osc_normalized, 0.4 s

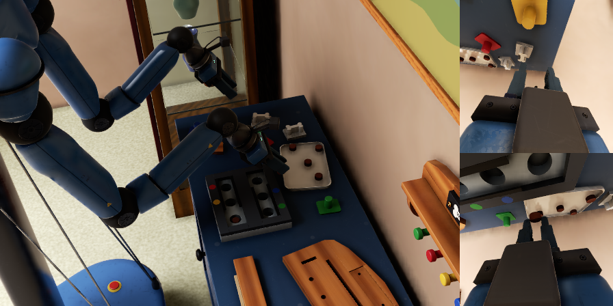R 629 -77 82, 63 -1 -77, 2 100 0, 20. L 568 265 106, 57 -10 -82, 17 98 0, 37. Base. Camera 336 -1272 1198, 10 75 -65, 98 -20 -8

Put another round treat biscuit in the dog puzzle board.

[-0.579, -0.149, 0.002, 0.003, -0.008, 0.039, 0.62, 0.000, 0.000, 0.000, 0.000, 0.000, 0.000, 0.21, 0.000, 0.000, 0.000]
